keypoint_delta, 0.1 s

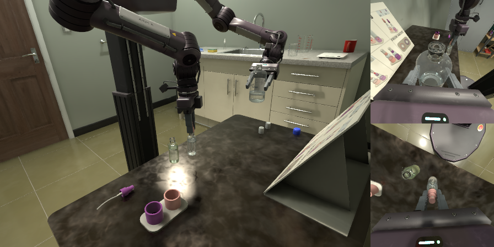R 1 329 673, 4 100 -5, 29 3 96, 21. L 277 240 844, -51 47 -72, -82 1 58, 63. Base. Camera 436, -2 42 91, 100 6 0

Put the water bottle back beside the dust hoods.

R502505496494502518489500500 L500500500508499494492500505 B500500500
